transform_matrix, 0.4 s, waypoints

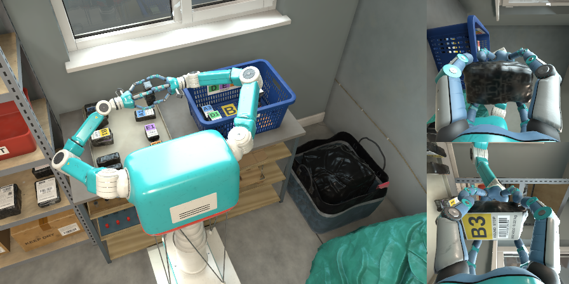R 497 -17 322, 0 100 0, 70 0 71, 101, tips 0 -59 125, 57 0 124, 0 56 124, -55 0 124. L 495 9 311, 10 -99 0, 70 7 71, 110, tips 0 63 124, 61 0 124, 0 -60 124, -59 0 124. Base. Camera -848 212 1447, 62 -25 -75, -37 -93 0
right matrix: -0.712 0.703 -0.004 0.497 -0.002 0.004 1.000 -0.017 0.703 0.712 -0.002 0.322; gripper: 0.101; thumb: 0.000 -0.059 0.125; index: 0.057 0.000 0.124; middle: 0.000 0.056 0.124; ring: -0.055 0.000 0.124
left matrix: 0.706 0.701 0.100 0.495 0.073 0.069 -0.995 0.009 -0.704 0.710 -0.002 0.311; gripper: 0.110; thumb: 0.000 0.063 0.124; index: 0.061 0.000 0.124; middle: 0.000 -0.060 0.124; ring: -0.059 0.000 0.124
base: 0.000 0.000 0.000

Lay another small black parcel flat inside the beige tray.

right matrix: -0.841 0.541 -0.007 0.501 0.105 0.177 0.979 -0.107 0.531 0.822 -0.206 0.325; gripper: 0.086; thumb: 0.000 -0.049 0.125; index: 0.035 -0.002 0.124; middle: 0.001 0.036 0.124; ring: -0.036 -0.002 0.124
left matrix: 0.862 0.499 0.092 0.461 0.175 -0.123 -0.977 0.097 -0.476 0.858 -0.193 0.295; gripper: 0.126; thumb: 0.000 0.073 0.124; index: 0.072 0.000 0.124; middle: 0.000 -0.072 0.124; ring: -0.072 0.000 0.124
